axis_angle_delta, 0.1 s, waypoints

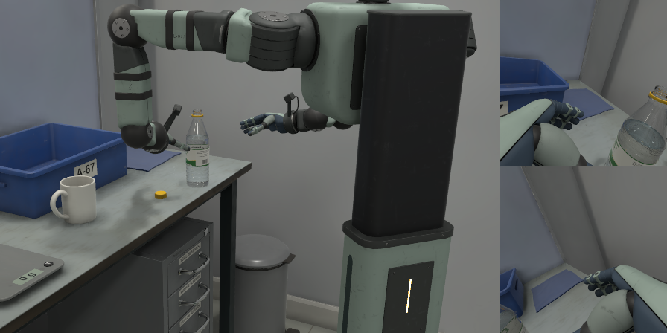R 516 88 148, 13 93 -35, 99 -14 0, 81, tips 13 -11 103, 17 90 104, 3 90 106, -11 90 102. L 454 321 136, 45 -76 -47, -85 -52 1, 81, tips 13 11 103, 17 -90 104, 3 -89 105, -11 -90 102. Camera -1023 677 576, 89 -35 -31, -36 -93 2

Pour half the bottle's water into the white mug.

right position: 0.0 0.1 0.0; rotation: 0.88 0.46 0.09 0.2; thumb: 0.0 0.0 0.0; index: 0.0 -0.1 0.0; middle: 0.0 0.0 0.0; ring: 0.0 -0.1 0.0
left position: 0.2 -0.3 0.0; rotation: -0.86 -0.51 0.09 8.2; gripper: 8.0; thumb: 0.0 0.0 0.0; index: 0.0 0.0 0.0; middle: 0.0 0.1 0.0; ring: 0.0 0.0 0.0
